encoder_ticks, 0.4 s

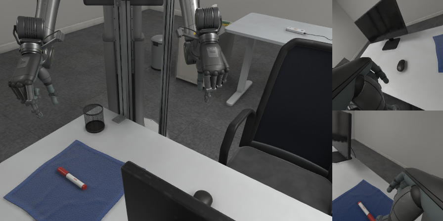R joints 23 16 112 10 -88 40, 686 -279 1000, 19 28 -94, 92 -39 7, 42, tips 18 15 148, 18 98 149, 7 52 88, -12 48 78, -26 46 71. L joints 29 8 110 4 -101 10, 670 230 1009, 0 0 -100, -100 0 0, 39, tips 18 -15 148, 18 -92 149, 7 -52 88, -12 -48 78, -25 -46 71. Torso joints 845. Camera 1438 -70 1482, -81 18 -56, 18 98 5
2305,2228,3317,2164,1047,2505,42,18,15,148,18,98,149,7,52,88,-12,48,78,-26,46,71,2381,2134,3301,2095,896,2160,39,18,-15,148,18,-92,149,7,-52,88,-12,-48,78,-25,-46,71,845

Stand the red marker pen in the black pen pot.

2247,2177,3254,2064,1233,2763,20,18,30,148,18,80,150,7,52,88,-12,48,79,-25,46,72,2381,2134,3300,2095,897,2160,24,18,-27,147,18,-78,148,7,-52,87,-12,-48,77,-25,-46,71,845
